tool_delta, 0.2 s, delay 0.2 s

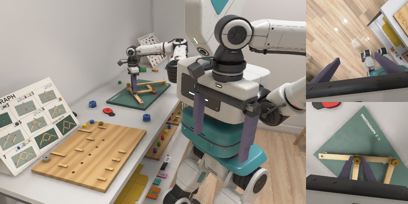R -135 594 1445, 0 100 0, -30 0 95, 32. L 155 335 477, 0 100 0, -57 0 82, 128. Base. Camera 1442, -1 43 90, 100 2 0

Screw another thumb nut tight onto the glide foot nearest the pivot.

R500500501500500392500 L500500500 B500500500
